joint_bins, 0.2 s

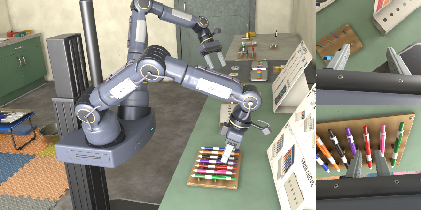R joints -1 57 -1 57 -19 88 5, 554 -218 65, -34 -2 -94, 6 -100 0, 24. L joints 72 3 36 99 16 58 -82, 411 415 215, 43 -31 -85, -57 -82 0, 70. Torso joints 444. Base. Camera 734 -1239 640, -35 87 -34, 94 34 -8

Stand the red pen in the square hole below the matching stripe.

129 131 128 129 128 124 128 56 128 128 128 128 128 128 128 162 128 128 128 128
